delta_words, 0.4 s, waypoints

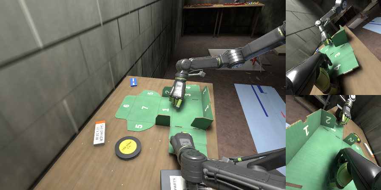R 165 559 691, 0 100 3, -39 2 -92, 21, tips 16 21 106, 17 70 105, 6 44 73, -10 40 64, -21 39 58. L 123 549 399, -4 95 32, -7 31 -95, 26, tips 16 -18 107, 16 -75 108, 6 -44 74, -10 -40 66, -21 -39 59. Base. Camera 1356, -4 56 83, 100 6 0

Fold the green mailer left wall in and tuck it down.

R right 4 down 13 near 2 tipright 1 open 3t501499501i499504503m500500500r500500500l500500500 L right 5 up 13 away 22 tipaway 7 cw 1 tipright 1 close 1t500499500i500500500m500500500r500500500l500500500 B500500500
